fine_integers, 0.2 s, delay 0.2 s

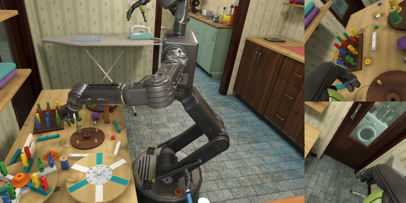R 286 -399 1207, 0 0 -100, 100 0 0, 96, tips 15 -12 123, 21 106 124, 4 106 125, -13 107 122, -28 104 102. L 453 390 877, 0 -1 -100, -78 62 0, 42, tips 15 -18 124, 23 -75 126, 6 -75 125, -10 -40 66, -22 -39 60. Base. Camera 99 1139 1437, 3 -87 -49, -100 -6 5
28619,-39933,120674,-22205,-22207,-14,9600,1494,-1205,12306,2112,10567,12423,395,10634,12532,-1255,10670,12162,-2816,10436,10222,45289,38961,87732,13680,-28254,87,4197,1524,-1841,12394,2341,-7543,12562,631,-7532,12524,-993,-3994,6609,-2169,-3940,5989,0,0,0

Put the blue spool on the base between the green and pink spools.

28616,-39917,120685,-22205,-22207,-9,9600,1492,-1200,12307,2112,10562,12425,393,10631,12533,-1256,10666,12164,-2816,10434,10224,44616,48400,86969,11873,-29145,36,4158,1485,-1811,12396,2345,-7617,12557,626,-7497,12529,-996,-3988,6606,-2154,-3941,6001,6,0,2
